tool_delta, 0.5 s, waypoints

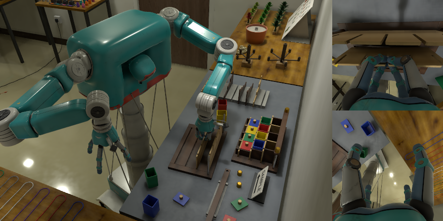R -235 756 718, -2 100 0, -96 -1 28, 126, tips 0 -73 123, 72 0 123, 0 72 123, -72 0 123. L 121 952 989, 1 99 10, 39 9 -92, 4, tips 0 8 121, 9 0 123, 0 -9 122, -8 0 122. Base. Camera 1045, -3 62 78, 100 5 0

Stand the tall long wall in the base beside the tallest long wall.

R500500500t500500500i500500500m500500500r500500500 L500501504500499500496t500477482i462499460m501537461r536499464 B500500500
